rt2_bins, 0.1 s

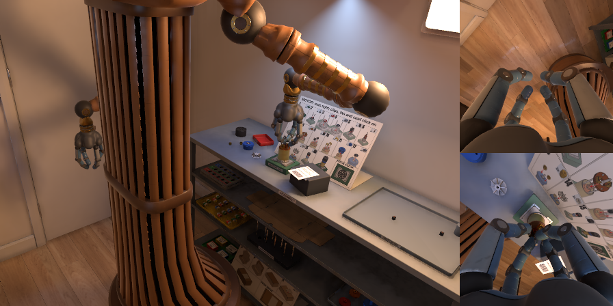R 494 -124 932, 1 0 -100, 6 -100 0, 36, tips 0 -28 178, 12 -1 170, 0 28 178, -11 0 170. L -115 559 702, 0 0 -100, 99 17 0, 30, tips 0 25 179, 24 0 179, 0 -25 179, -25 0 179. Base. Camera -652 -1023 1589, 60 66 -45, 76 -65 5

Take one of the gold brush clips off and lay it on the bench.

0 128 128 130 128 128 128 228 128 128 128 128 128 128 128 128 128 128 128 128 128 128 128 128 128 128 216 128 128 128 128 128 128 128 128 128 128 128 128 128 128 128
